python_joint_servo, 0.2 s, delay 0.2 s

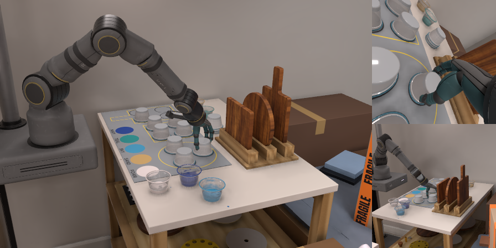R joints 39 46 31 102 28 12 -81, 546 -30 35, 3 -4 -100, 84 54 0, 52, tips 13 6 105, 20 71 105, 5 71 105. Torso joints 539. Base. Camera 53 -1148 616, 33 86 -38, 93 -36 0
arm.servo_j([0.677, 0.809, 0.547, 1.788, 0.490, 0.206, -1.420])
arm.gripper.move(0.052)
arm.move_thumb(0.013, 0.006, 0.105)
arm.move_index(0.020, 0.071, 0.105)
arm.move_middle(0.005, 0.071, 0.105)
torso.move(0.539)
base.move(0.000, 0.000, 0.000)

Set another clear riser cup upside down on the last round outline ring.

arm.servo_j([0.677, 0.804, 0.546, 1.790, 0.491, 0.209, -1.417])
arm.gripper.move(0.057)
arm.move_thumb(0.014, 0.003, 0.105)
arm.move_index(0.020, 0.073, 0.105)
arm.move_middle(0.005, 0.074, 0.105)
